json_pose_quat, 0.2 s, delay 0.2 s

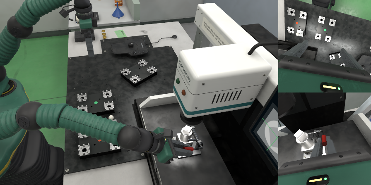R 836 -376 1072, 82 -1 -58, -1 -100 0, 15. L 539 132 1232, 0 0 -100, 0 100 0, 110. Base. Camera 573 -730 1775, 16 69 -71, 98 -21 1
{"right": {"position": [0.836, -0.376, 1.072], "rotation": [0.003, 0.888, -0.002, 0.460], "gripper": 0.015}, "left": {"position": [0.539, 0.132, 1.232], "rotation": [0.000, 0.000, -1.000, -0.001], "gripper": 0.110}, "base": [0.000, 0.000, 0.000]}

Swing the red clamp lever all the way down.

{"right": {"position": [0.835, -0.375, 1.049], "rotation": [-0.001, 0.906, 0.002, 0.424], "gripper": 0.010}, "left": {"position": [0.541, 0.132, 1.230], "rotation": [0.001, 0.000, -1.000, 0.000]}}
